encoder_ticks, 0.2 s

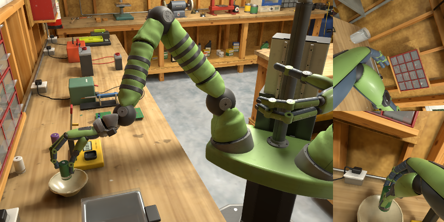R joints 50 16 29 124 36 -46 -26, 613 -551 98, 51 -18 -84, 46 -77 44, 32, tips 15 20 147, 23 67 144, 6 67 144. L joints -18 -6 -2 123 91 31 -15, 508 15 452, 2 -100 6, -96 0 27, 118, tips 15 27 141, 23 -110 144, 6 -110 144. Torso joints 422. Camera 1118 104 680, -78 -44 -45, -49 87 -1
2613,2225,2377,3458,2460,1522,1755,32,15,20,147,23,67,144,6,67,144,1845,1982,2024,3449,3089,2403,1880,118,15,27,141,23,-110,144,6,-110,144,422

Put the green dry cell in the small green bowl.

2613,2243,2375,3462,2443,1504,1767,17,15,33,148,22,58,141,6,61,142,1845,1982,2024,3449,3089,2403,1880,118,15,27,141,23,-110,144,6,-110,144,422
